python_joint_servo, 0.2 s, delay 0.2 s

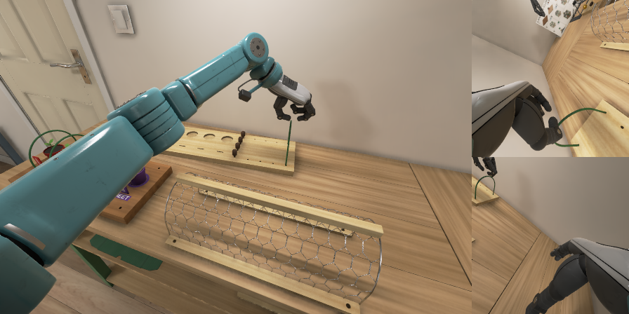R joints 89 54 -28 118 70 -115 43, 502 -309 239, 0 0 -100, 100 0 0, 96, tips 15 -12 123, 21 106 124, 4 106 125. L joints 104 18 -63 40 99 -69 -68, 744 131 153, 35 -5 -93, -17 98 -12, 7, tips 18 -31 106, 18 -62 108, 7 -44 74. Torso joints 173. Base. Head 27 37. Camera 206 40 418, 70 37 -61, 46 -89 0
right.servo_j([1.555, 0.945, -0.481, 2.052, 1.226, -2.012, 0.744])
right.gripper.move(0.096)
right.move_thumb(0.015, -0.012, 0.123)
right.move_index(0.021, 0.106, 0.124)
right.move_middle(0.004, 0.106, 0.125)
left.servo_j([1.819, 0.313, -1.094, 0.701, 1.720, -1.211, -1.184])
left.gripper.move(0.007)
left.move_thumb(0.018, -0.031, 0.106)
left.move_index(0.018, -0.062, 0.108)
left.move_middle(0.007, -0.044, 0.074)
torso.move(0.173)
base.move(0.000, 0.000, 0.000)
head.move(0.479, 0.653)

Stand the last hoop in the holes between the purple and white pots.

left.servo_j([1.823, 0.300, -1.093, 0.681, 1.716, -1.206, -1.193])
left.move_middle(0.006, -0.044, 0.074)
head.move(0.477, 0.655)
